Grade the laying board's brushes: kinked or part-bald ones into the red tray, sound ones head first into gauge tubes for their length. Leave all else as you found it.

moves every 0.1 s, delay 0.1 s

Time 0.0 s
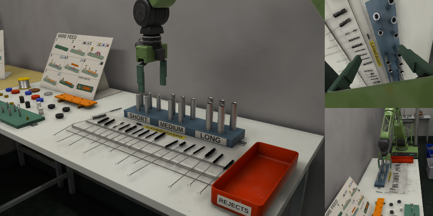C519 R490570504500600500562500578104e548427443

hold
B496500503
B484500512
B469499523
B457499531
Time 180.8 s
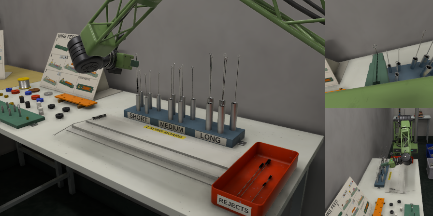C519 R478553524557528577580500440000e524472424

R500520500
R500522500
R500523500
R500521500
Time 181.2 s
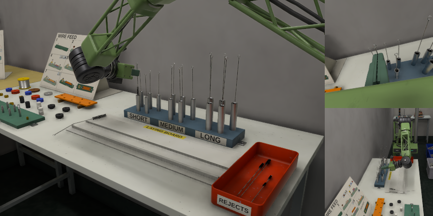C519 R478562524557528577580500440000e522476425

R500518500
R500514500500500500510
R500507500500500500508
R500503500
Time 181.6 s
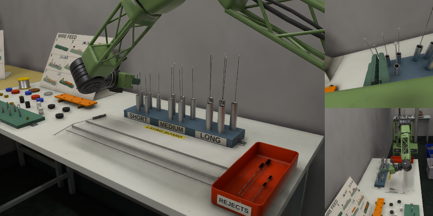C519 R478569524557528577580500440010e519481427

hold
hold
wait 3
R498499498
R495498495499499499500
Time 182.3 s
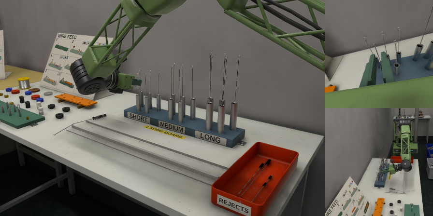C519 R478570524557528577580500440014e519481427

R490498491495496494500
R485499489491492489500
R478503488484486482500
R474506488479481477500
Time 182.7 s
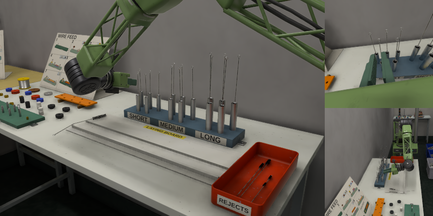C519 R473569520554530579584484448014e518481424

R475508490477480475500
R478509492478480475500
R478510493478480476500
R479510493479481477500
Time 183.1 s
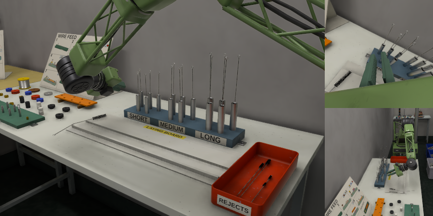C519 R462573516543540581580441487014e516479420

R480511493479482477500
R481512494480482477500
R482511494481482478500
R483511495481483479500
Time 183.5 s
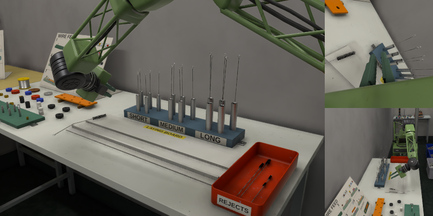C519 R453578514536552577554420528014e515481419

R483511495481483479500
R484512495480483479500
R484512494480483478500
R484511495481483478500
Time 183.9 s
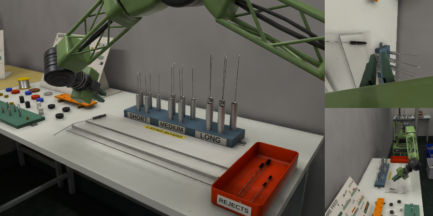C519 R446583511536563569517423562014e512486419

R485512495481483479500
R486512496481483479500
R486512496481483479500
R486513495481483479500
